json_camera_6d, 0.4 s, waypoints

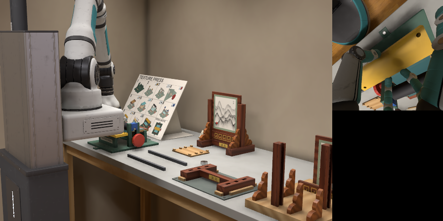R -240 79 1948, 5 98 20, 80 -16 57, 59, tips 0 -36 147, 111 -36 129, 21 31 148, -21 33 148, -111 -36 130. Base. Camera 494, 0 -99 -17
{"arm": {"position": [-0.240, 0.079, 1.948], "rotation": [-0.593, -0.132, 0.794, 0.804, -0.156, 0.574], "gripper": 0.059, "thumb": [0.000, -0.036, 0.147], "index": [0.111, -0.036, 0.129], "middle": [0.021, 0.031, 0.148], "ring": [-0.021, 0.033, 0.148], "little": [-0.111, -0.036, 0.130]}, "base": [0.000, 0.000, 0.000]}

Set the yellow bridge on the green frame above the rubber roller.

{"arm": {"position": [-0.241, 0.049, 1.941], "rotation": [-0.593, -0.135, 0.794, 0.804, -0.153, 0.575], "gripper": 0.044, "thumb": [0.000, -0.011, 0.136], "index": [0.112, -0.036, 0.129], "middle": [0.015, 0.017, 0.143], "ring": [-0.014, 0.018, 0.143], "little": [-0.112, -0.036, 0.129]}, "base": [0.000, 0.000, 0.000]}
